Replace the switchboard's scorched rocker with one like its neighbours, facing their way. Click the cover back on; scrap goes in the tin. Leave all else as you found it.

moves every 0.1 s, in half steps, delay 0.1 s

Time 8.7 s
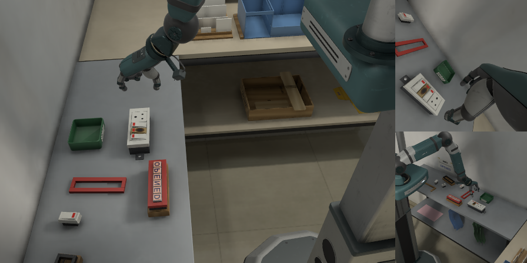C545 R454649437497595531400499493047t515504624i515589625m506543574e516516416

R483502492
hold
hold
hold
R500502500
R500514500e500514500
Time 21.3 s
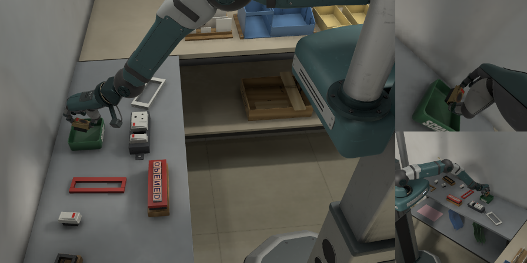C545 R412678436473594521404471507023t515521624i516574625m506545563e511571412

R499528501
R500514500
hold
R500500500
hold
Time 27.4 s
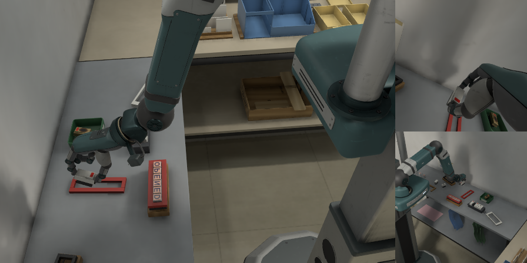C545 R431664379469594486405471515025t515518624i515573625m506545563e511543387

B523500500
B539500500
B551500500
B556500500
B553500500
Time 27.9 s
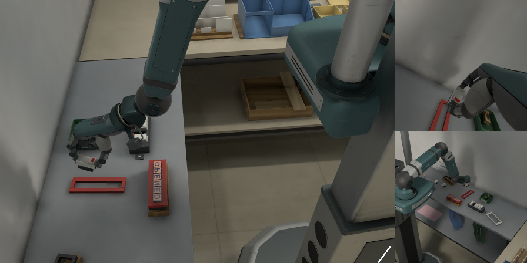C545 R428664393469594486405471515025t515518624i515573625m506545563e508543401

B543500500
B529500500
B514500501
B511500508
B522500522
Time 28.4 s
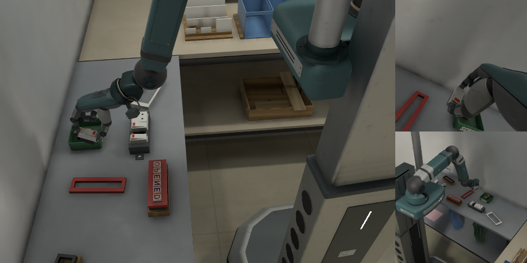C545 R425664412469594485405471515025t515518624i515573625m506545563e505543421

R500500503 B538501537
R499500507 B551502548
B556503553
B555503552
B548502544
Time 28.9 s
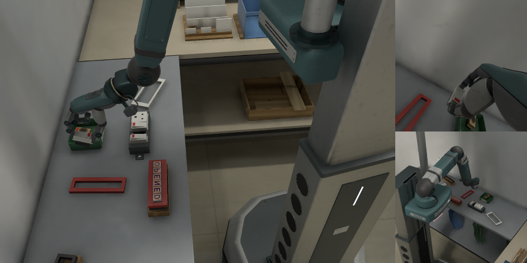C545 R422663409471594481404471502025t515518624i515573625m506545563e500543428

B537501532
R500500500 B521501519
R501500499
hold
hold
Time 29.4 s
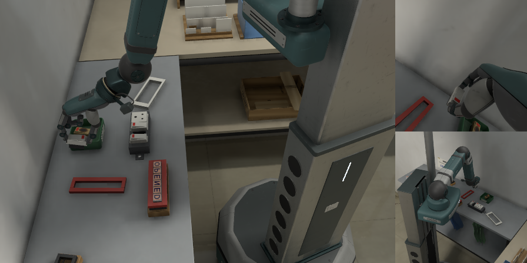C545 R419664408474594478405471492025t515518624i515573625m506545563e495543434

hold
hold
hold
hold
R504498504511492497500
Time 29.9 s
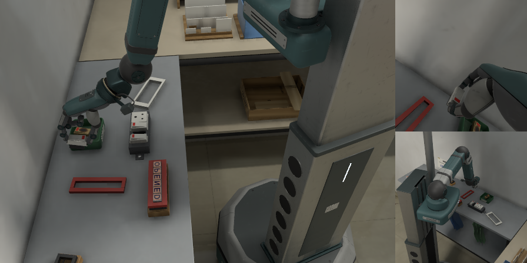C545 R419664408473594479405471492025t515518624i515573625m506545563e495543434

R509498505525484493500
R513498506538472488500
R517498508549460485500
R520498510554452482500
R522500512554448479500
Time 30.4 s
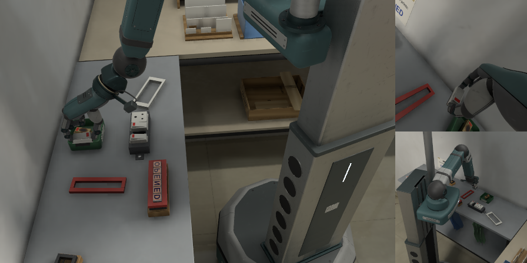C545 R423664410484599504408487463025t515518624i515573625m506545563e497537434

R525500511550444478500
R525500511547442478500
R523500513544440478500
R525502514541438475500
R526502513537436474500
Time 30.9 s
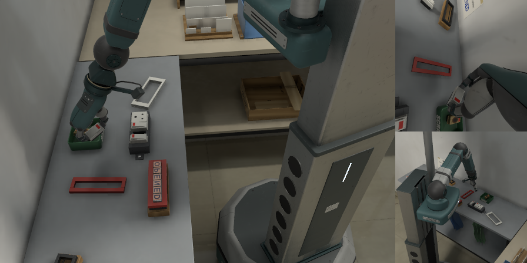C545 R429664414491592537435523427025t515518624i515573625m506545563e498535433

R526502513534434474500
R526502516530432473500
R526502518525432472500
R528500520521432471500
R528500520518432468500t500514497
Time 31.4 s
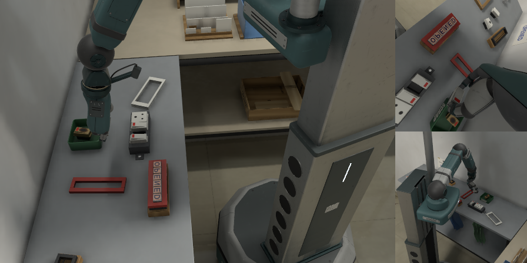C545 R436664420481581556501557418025t515518624i515573625m506545563e497539431

R527500521514430467500
R527500521510430466500
R525498523504432463500
R525498523501432460500
R527500524495434461500
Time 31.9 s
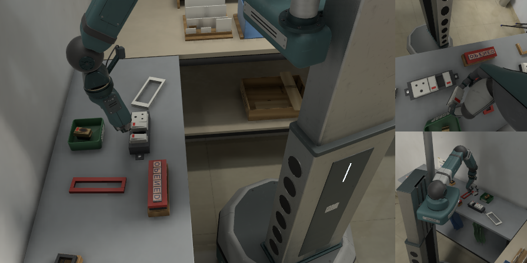C545 R442664425473583548565553445025t515518624i515573625m506545563e495544432

R525498523491436459500
R525500523485436457500
R522504523481438456500
R521520522478444456500
R519536517477454460500
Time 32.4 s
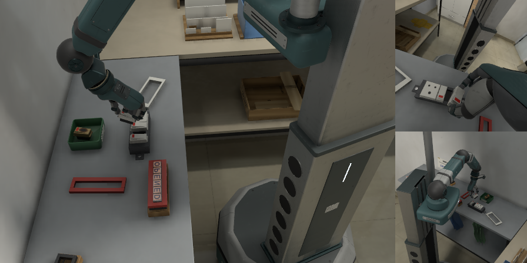C545 R449664430483595526597521486025t515518624i515573625m506545563e493551434

R513544512483470474500
R507540504491486489500
R503524500
hold
hold
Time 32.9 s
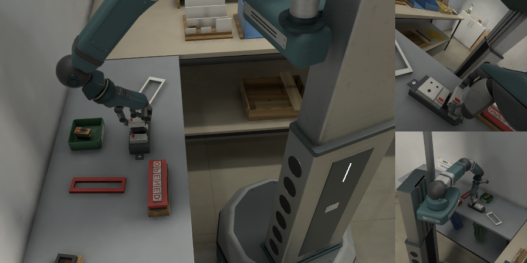C545 R452674432499599512600500508025t515518624i515573625m506545563e492566437

R501500499
R501502499
R501512501501502499500
R500522503503504497500
R500526503
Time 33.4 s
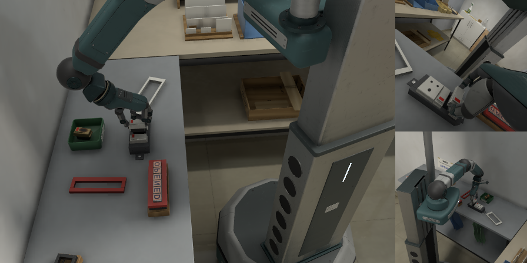C545 R452675432499599513600500507025t515518624i515573625m506545563e492567436

R500524500501502499500
R500522500
R500518500
R500512500
hold
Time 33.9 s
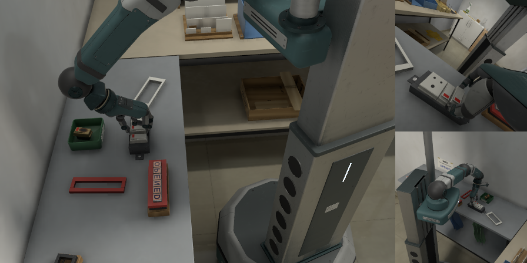C545 R452681433501599514600498506025t515518624i515573625m506545563e493576437

hold
R501510501t501518497i502482496
R501518501t503531492i504470490m500500501
R500524500t504540486i506462484
R500524500m500501500
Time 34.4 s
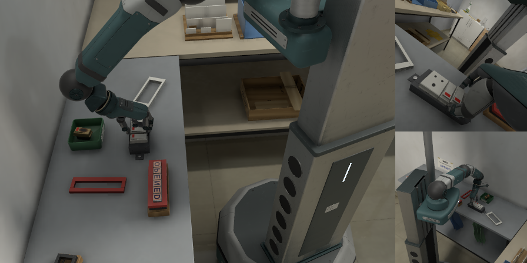C545 R452683433501599514600499506024t515519624i514572625m506545564e493578437

R500530500t504541485i507460483m500500499
R497530500i507461484
hold
hold
R500522500
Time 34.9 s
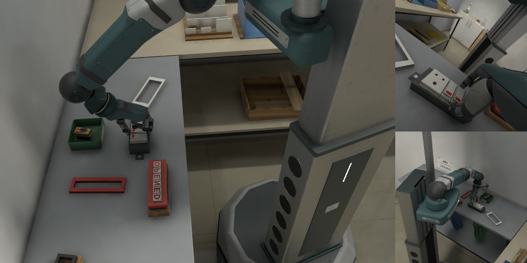C545 R452684433501599514600498506023t515521624i514573625m506545563e494584437

R503512500
R503508500
R503502503
R503502503
hold
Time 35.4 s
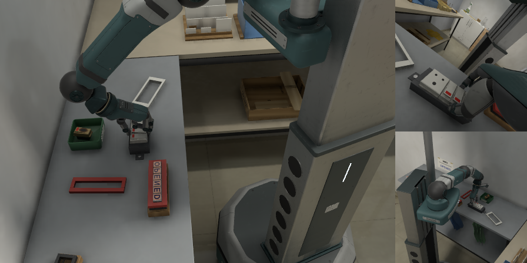C545 R452684433500599514600499506024t515520624i514573625m506545563e493580437

hold
R501500501t501522495i503479495
R501498501t500501500i500500501
R501498501t500498500i500502500
R501496501t500496500i500504500
R501480501t500490499i500509499m500499503
